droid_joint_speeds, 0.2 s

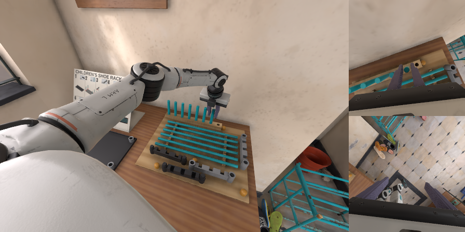R joints 30 107 -17 123 -70 93 -118, 300 -420 266, 0 0 -100, -57 -82 0, 128. L joints 89 20 -110 41 94 -59 32, 719 268 100, 34 5 -94, 15 -99 0, 27. Torso joints 394. Base. Head 40 40. Camera 135 55 573, 59 49 -64, 64 -77 0

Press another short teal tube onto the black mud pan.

[-0.01, 0.00, 0.01, 0.00, 0.00, 0.00, 0.00, 0.00, -0.01, -0.01, 0.00, -0.02, 0.00, 0.00, -0.01, 1.00, 0.000, 0.000, 0.000, 0.00, 0.00, 0.00]
